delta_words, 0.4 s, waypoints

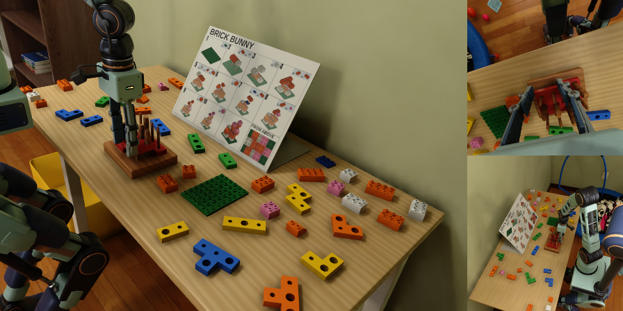R -225 456 760, -1 100 0, -64 0 77, 57. Base. Camera 539, 4 53 85, 100 -7 0

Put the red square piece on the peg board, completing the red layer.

R down 17 tipaway 0 close 10 B500500500
